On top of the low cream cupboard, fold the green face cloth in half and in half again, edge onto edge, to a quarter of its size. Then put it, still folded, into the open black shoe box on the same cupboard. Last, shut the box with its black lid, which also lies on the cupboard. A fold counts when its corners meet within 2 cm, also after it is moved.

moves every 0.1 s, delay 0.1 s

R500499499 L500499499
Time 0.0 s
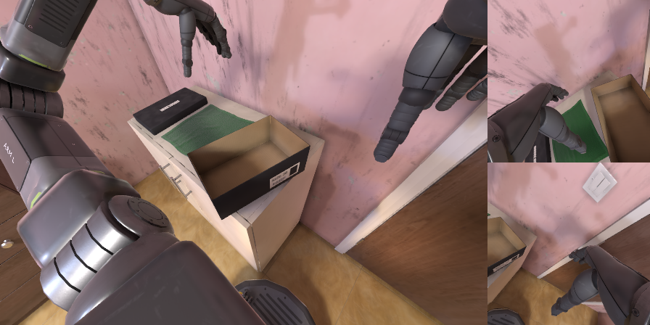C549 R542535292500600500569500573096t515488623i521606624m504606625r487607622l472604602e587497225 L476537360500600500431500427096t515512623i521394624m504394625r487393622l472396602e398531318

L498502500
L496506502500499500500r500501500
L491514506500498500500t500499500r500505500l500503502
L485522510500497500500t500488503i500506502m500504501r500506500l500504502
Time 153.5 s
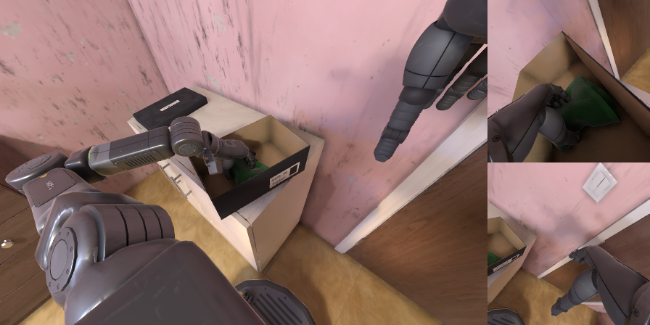C549 R541535292500600500569500573096t515488623i521606624m504606625r487607622l472604602e587497225 L485611338502600501414502449068t515495624i522412626m504413625r487411621l473413610e388567306

L501484499i499500500m500499500
L502478500
L504472502t500499500m500500501r500501500
L507468506
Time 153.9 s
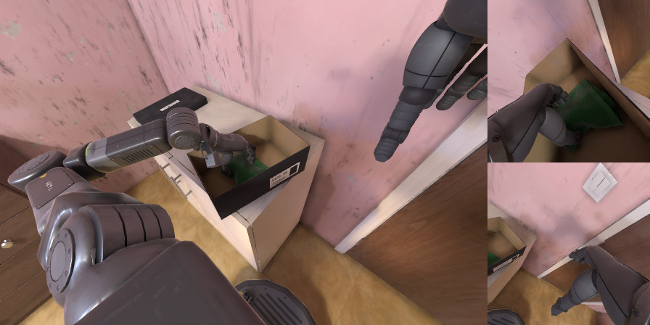C549 R541535292500600500569500573096t515488623i521606624m504606625r487607622l472604602e587497225 L486603339502600501414502449068t515495624i521412626m504412625r487411621l473413610e389567308

L509466510t500498500m500501500r500502500l500498499
L512464512499500501500t500496501
L513462513t500498500m500501500
L513464513t500497500m500501500l499497499
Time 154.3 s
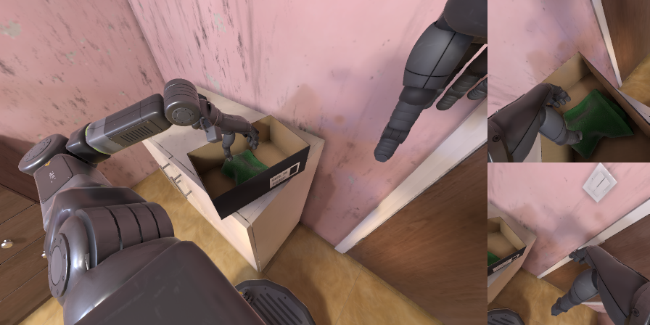C549 R541535292500600500569500573096t515488623i521606624m504606625r487607622l472604602e587497225 L490589343501600500414501449064t515492625i521412626m504413625r487413621l474414610e394560317

L511469512t500501500l499496499
L509476508500500501500i500501500l499498499
L506484505l499497499
L503491502
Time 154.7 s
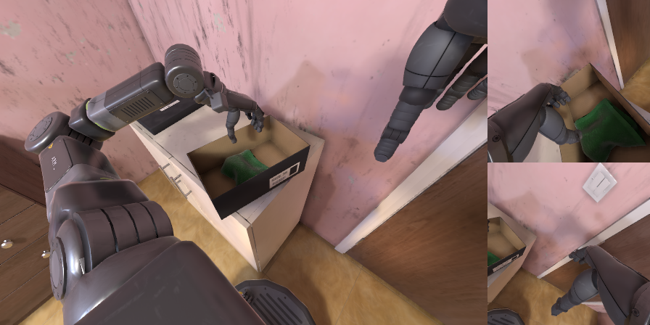C549 R541535292500600500569500573096t515488623i521606624m504606625r487607622l472604602e587497225 L493580347500600500414500449065t515493625i521413626m504414625r487413621l473412609e399553322

hold
hold
hold
L502499501500498501500
L504500503501496503500t500499500i500501500m500502500r500502500l500501500
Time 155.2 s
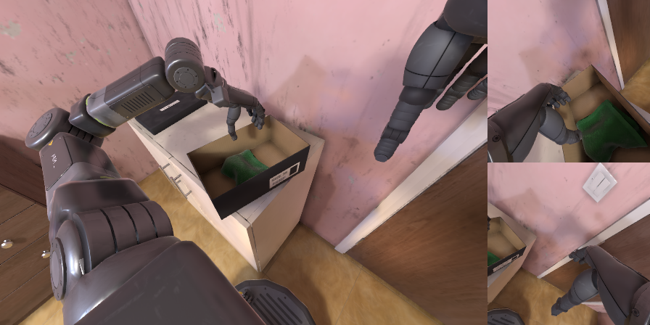C549 R541535292500600500569500573096t515488623i521606624m504606625r487607622l472604602e587497225 L494579348500600500414500449065t515493625i521413626m504414625r487413621l472411609e399552323

L507500506501493505500t500497500m500501500
L509500509501490508500t500489500i500505500m500503500r500503500l500503500
L511500512501487510500t500498500i500503500
L512500513502485512500t500492500i500504500m500504500r500503500l500503500
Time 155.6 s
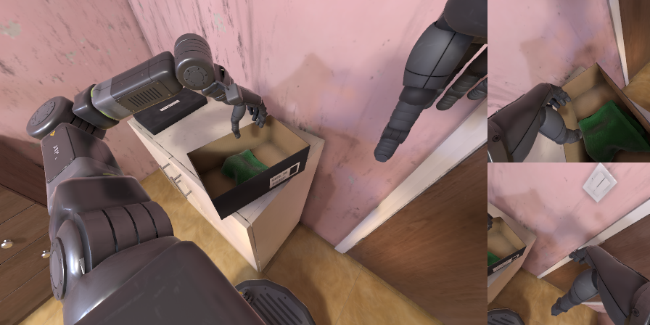C549 R541535292500600500569500573096t515488623i521606624m504606625r487607622l472604602e587497225 L496579351491600500420493440057t515487625i521416626m504416625r487415621l473414609e406544328

L512500514502484512500t500502500i500501500m500502500e533471519
L513500514502484512500t500495500i500502500r500503500l500502500e535474518
L513501515502484512500t500488498i500507499m500503499
L513501515502484512500t500501500i501500500m500501500r500503500l500503500
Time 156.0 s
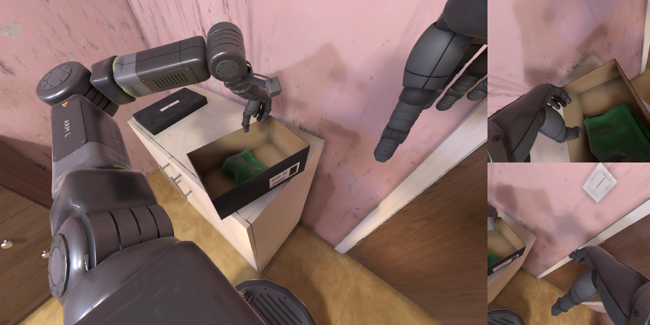C549 R541535292500600500569500573096t515488623i521606624m504606625r487607622l472604602e587497225 L500580357475597499438483424052t515485625i520418626m504418625r487418621l473416609e421533336

L512500514502485512500t500496499i500503500m500504500l500502500
L512500514502485512500t500505500i500501500r500503500l500503500
L512500515502484512500t500502500
L512501515502484512500t500502500i500502500m500502500r500502500l500502500
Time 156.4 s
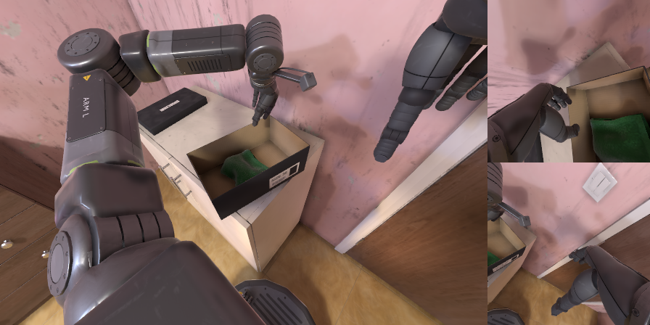C549 R541535292500600500569500573096t515488623i521606624m504606625r487607622l472604602e587497225 L505580363460591493460476412044t515481624i521422625m504422625r487421621l473419609e438524340

L512501515503485512500t500497500m500501500r500502500l500502500
L512501514502485512500t501490499i500504500m500501500r500503500l500503500
L511500513502486511500t500499500i500501500
L509500511502488509500t500492499i500506499m500504500e533503502
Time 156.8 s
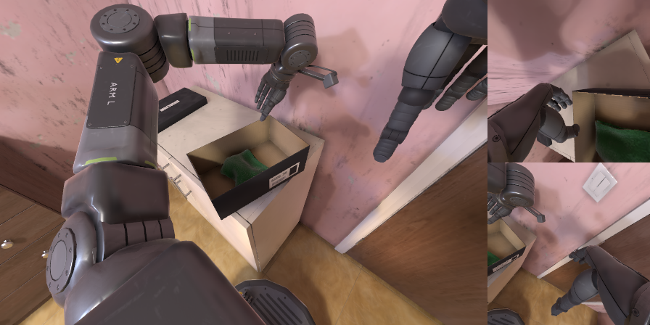C549 R541535292500600500569500573096t515488623i521606624m504606625r487607622l472604602e586497225 L509581369447584485484473405038t516477624i521425625m504423625r488424621l473422609e455520341

L506500508502491506500t499504501i501500500m500502500e524503501
L504499505501494504500e516502500
Li500498500
hold
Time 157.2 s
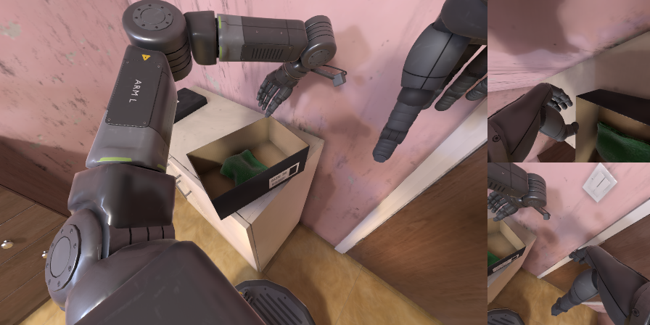C549 R541535292500600500569500573096t515488623i521606624m504606625r487607622l472604602e586497225 L511581372443579480498474403039t515479625i521426625m504426625r488425621l473423609e462521341

hold
L500499499
hold
Lt505498500i500496501m500499500
Lt529484498i501479500m499487503r500496501l500499500
Lt549463485i503457492m499462501r499480501l497491499
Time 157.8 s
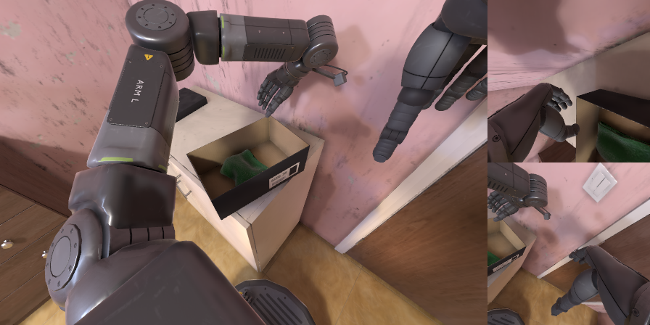C549 R541535292500600500569500573096t515488623i521606624m504606625r487607622l472604602e586497225 L511581373442579480497474403041t517480625i521424626m504425625r488425621l473423609e462521341

Lt548444468i505441475m500440490r497459496l493477493
Lt522436456m501441479r496445484l490467486
Lt495448462i503477484m501464482r497456481l491468482
Lt485469476i501491491r498476485
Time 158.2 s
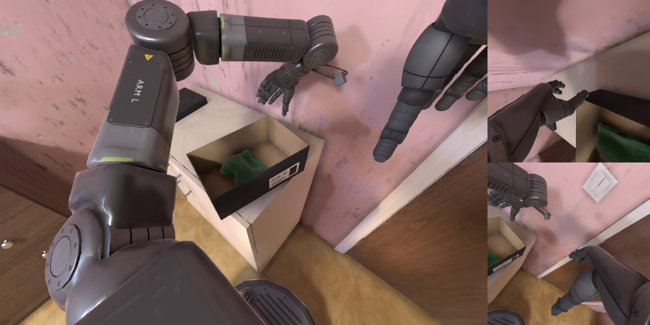C549 R541535292500600500569500573096t515488623i521606624m504606625r487607622l472604602e586497225 L511581373442579480497474403041t572418589i526364604m504360614r484375614l464396600e462521341

Lt489488491i501497497m500499499l498492493
Lt498503505i501506505m500521512r500506504l500500499
Lt494511514i502514513m500576512r502548517l503524513
Lt485518518i502527519m501602474r506592495l511565506
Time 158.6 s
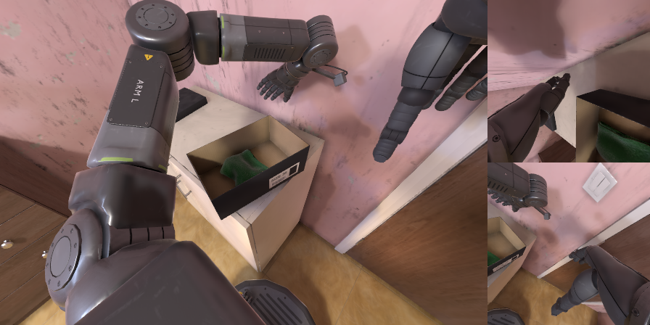C549 R541535292500600500569500573096t515488623i521606624m504606625r487607622l472604602e586497225 L511581373442579480497474403021t558400578i527363603m504366617r483366607l461384591e462521341

Lt476519513i502521514m501580442r507589455l516577475
Lr504554442l512554453
Lt490507503i500507504r501514460l507519458
Lt497502500m500499493r501501487l503500481
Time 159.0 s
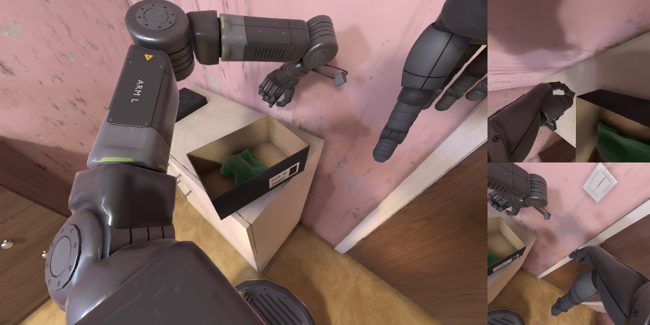C549 R541535292500600500569500573096t515488623i521606624m504606625r487607622l472604602e586497225 L511581373442579480497474403000t535420594i529386620m505460568r490463569l477464565e462521341

Lt499502500m500499497r500499494
L500497496499499500500r500499495l501499498
L499494491497498500500t500502500m500500499
L498490484494496498500t499501500l500500499
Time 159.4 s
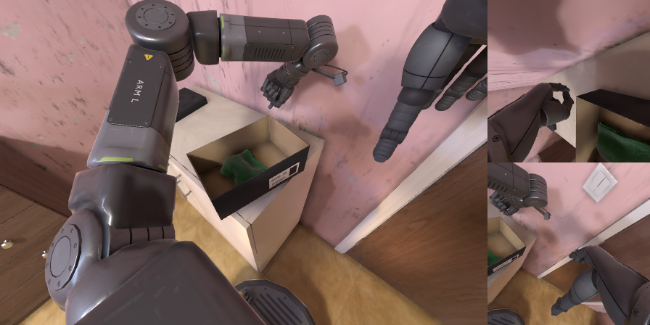C549 R541535292500600500569500573096t515488623i521606624m504606625r487607622l472604602e586497225 L511581372443579479498473404000t533422594i529390622m505459564r490463559l478462555e462521341

L497486475490493497500e495488495
L496483468487491496500
L496482465486490496500
L496485466485489496500e491491496
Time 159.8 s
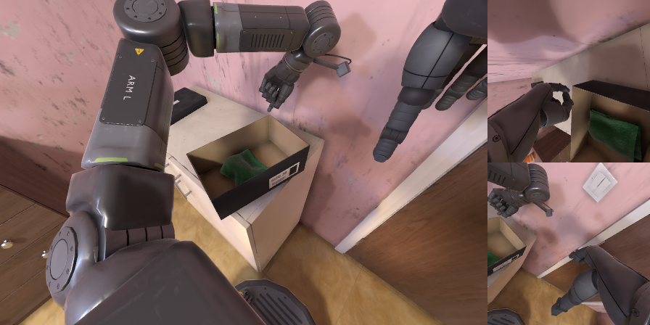C549 R541535292500600500569500573096t515488623i521606624m504606625r487607622l472604602e586497225 L510576361449577463506460409000t532422594i529390622m505460564r490463558l478462554e459517339

L498490469485489495500e493493497
L501497474486488494500
L503505479487488494500
L504509482487487494500
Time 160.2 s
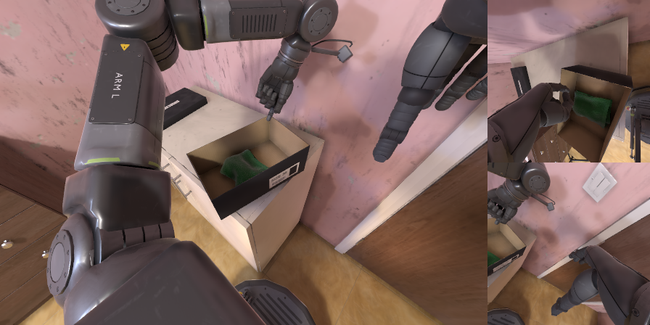C549 R541535292500600500569500573096t515488623i521606624m504606625r487607622l472604602e586497225 L510573349462571441515442420000t532422594i529390622m505460564r490463558l478463554e455516339

L504511483487487494500
L504511483487487493500
L504512482487487493500e490508503
L504513483488488494500e489505501
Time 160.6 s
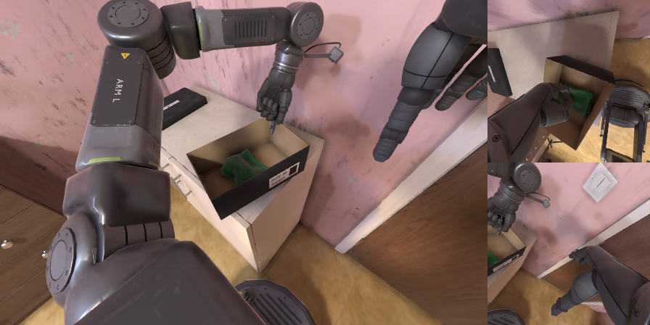C549 R541535292500600500569500573096t515488623i521606624m504606625r487607622l472604602e586497225 L512577342480561423523427436000t532422594i529390622m505460564r490463558l478463554e451521341

L505514484490489494500
L504519485492490495500
L503524486494492496500
L503527487495494497500
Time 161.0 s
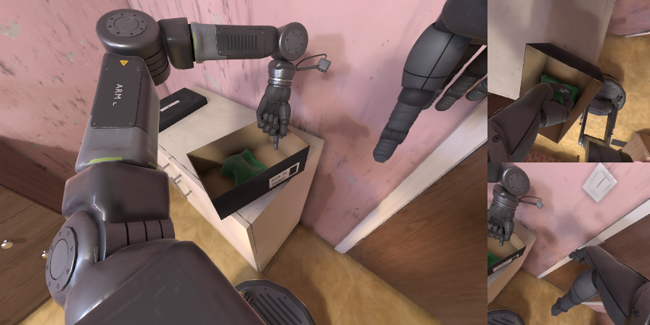C549 R541535292500600500569500573096t515488623i521606624m504606625r487607622l472604602e587497225 L515584336497551414525417450000t532422594i529390622m505460564r490463558l478463554e448525342

L503528488496495497500
L503526489498496498500
L502523492499497499500
L501518494499498499500
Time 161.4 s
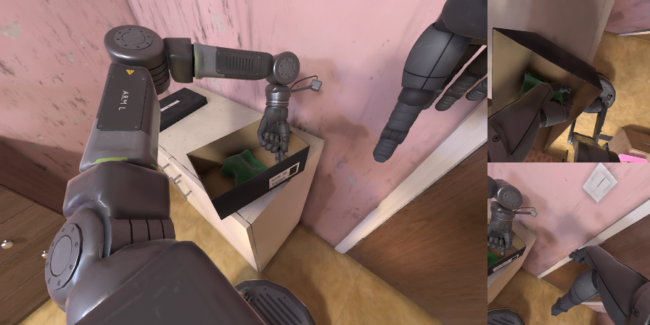C549 R541535292500600500569500573096t515488623i521606624m504606625r487607622l472604602e587497225 L516595331504546411525414456000t532422594i529390622m505460564r490463558l478463554e447529343

L500514496e504502501
L500510498e504498500
L500506499
L500503499
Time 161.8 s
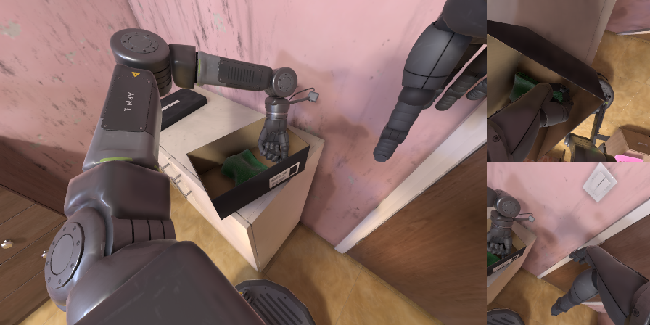C549 R541535292500600500569500573096t515488623i521606624m504606625r487607622l472604602e586497225 L517601330505545411525413457000t532422594i529390622m505460564r490463558l478463554e448530343

hold
hold
hold
L499499498
L497500497
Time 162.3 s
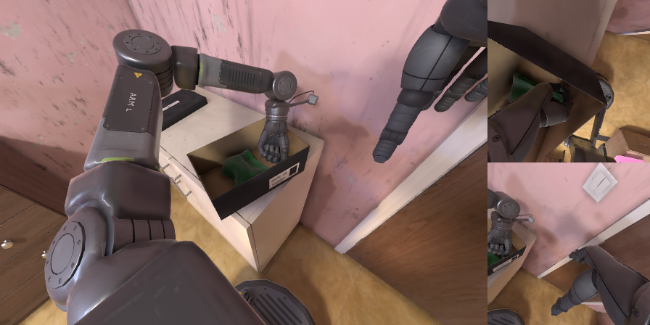C549 R541535292500600500569500573096t515488623i521606624m504606625r487607622l472604602e587497225 L517602330505545411525413457000t532422594i529390622m505460564r490463558l478462554e448530343

L495500496
L494500495
L494499495
L494497495
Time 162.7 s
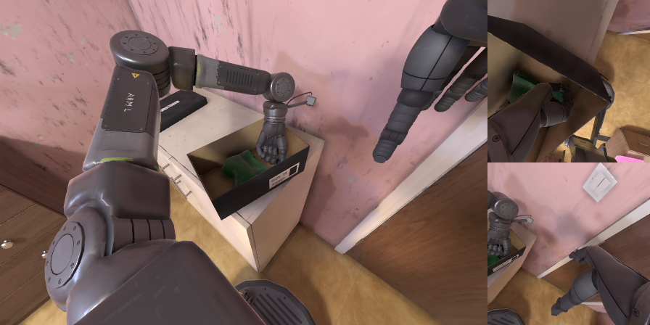C549 R541535292500600500569500573096t515488623i521606624m504606625r487607622l472604602e587497225 L515603329505545411525413457000t532422594i529390622m505460564r490463558l478463554e446530343

L494494496
L495492496
L495490497
L495489497
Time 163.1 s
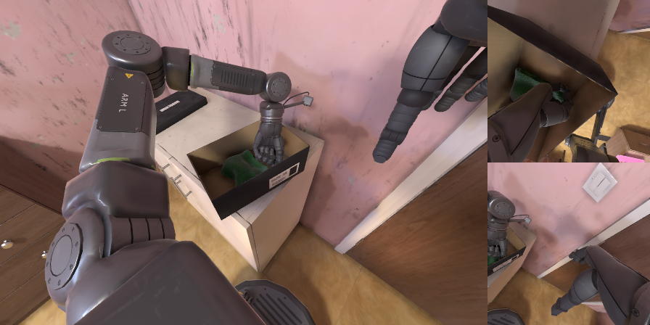C549 R541535292500600500569500573096t515488623i521606624m504606625r487607622l472604602e587497225 L512601328505546411525413457000t532422594i529390622m505460564r490463558l478463554e443529343

L495489497
L495490497
L496491497
L497493498
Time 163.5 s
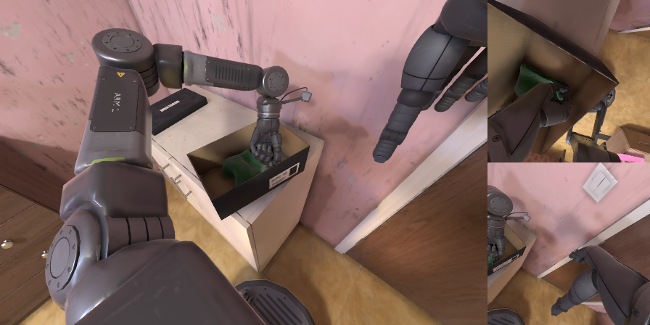C549 R541535292500600500569500573096t515488623i521606624m504606625r487607622l472604602e587497225 L510597327506546411525413457000t532422594i529390622m505460564r490463558l478463554e440528342

hold
hold
hold
hold
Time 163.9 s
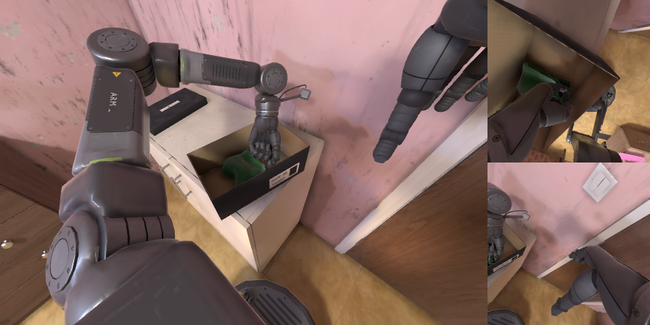C549 R541535292500600500569500573096t515488623i521606624m504606625r487607622l472604602e587497225 L510596327505546411525413457000t532422594i529390622m505460564r490463558l478463554e440528341

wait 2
L502499499
L503500500
L506501501
L508502503
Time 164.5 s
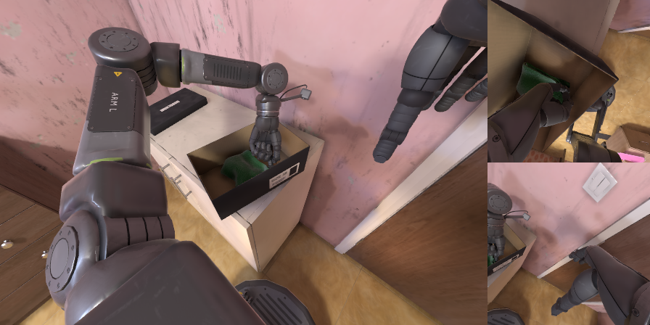C549 R541535292500600500569500573096t515488623i521606624m504606625r487607622l472604602e587497225 L511596328505545411525413457000t532422594i529390622m505460564r490463558l478462554e441528342

L511502505
L512501505
L511496506501501500500
L508489507502502501500
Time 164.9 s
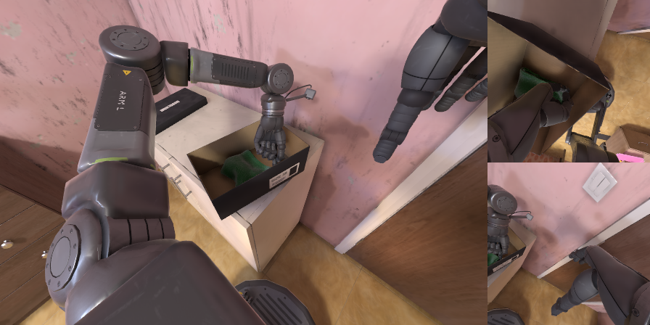C549 R541535292500600500569500573096t515488623i521606624m504606625r487607622l472604602e587497225 L515597330505545411525413457000t532422594i529390622m505460564r490463558l478463554e447528343

L503480508503502501500
L500472508503503502500
L496467507505505502500
L494465507506506503500
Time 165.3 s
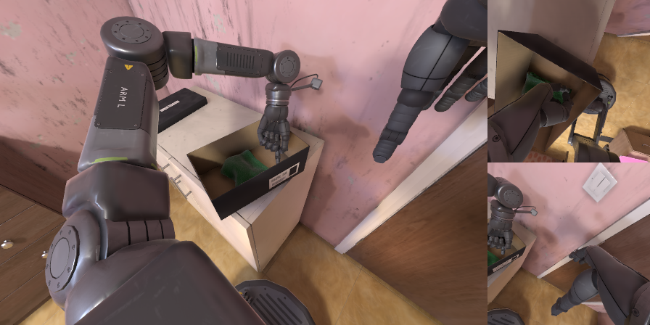C549 R541535292500600500569500573096t515488623i521606624m504606625r487607622l472604602e587497225 L516589334501549413525415453000t532422594i529390622m505460564r490463558l478463554e448523341

L490465506509508503500e496485493
L488464505511509503500
L486466503513510504500
L486468502513510504500
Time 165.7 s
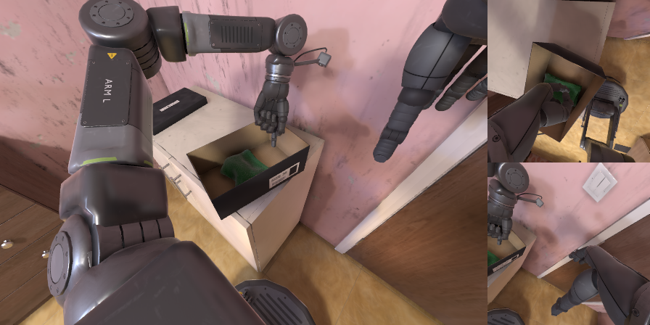C549 R541535292500600500569500573096t515488623i521606624m504606625r487607622l472604602e586497225 L511576337490560420523423440000t532422594i529390622m505460564r490463558l478463554e446515337

L488476501510508503500
L492484500506505502500
L496492500503503501500
L499496499
